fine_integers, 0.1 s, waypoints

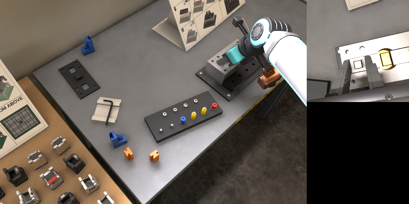R 607 -471 94, 49 -11 -87, -22 -98 1, 26. Camera 428 200 823, 32 -44 -84, -81 -59 0
60697,-47081,9421,29580,-3236,7928,2564

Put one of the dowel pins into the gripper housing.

60658,-47152,10357,29560,-3217,7907,2564
